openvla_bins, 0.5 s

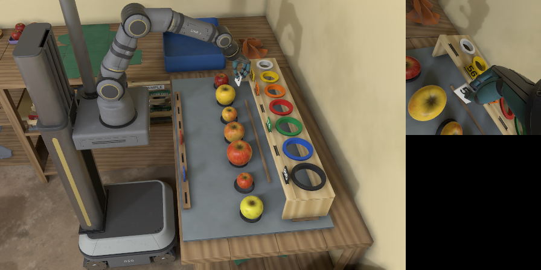R 147 -239 1470, -9 73 68, 94 -16 29, 1, tips 13 31 104, 17 44 105, 3 44 105. Base. Camera 1028, 0 -71 -70

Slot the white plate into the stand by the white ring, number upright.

149 78 158 133 164 136 0 128 128 128 128 128 128 128 128 128 128 128 128
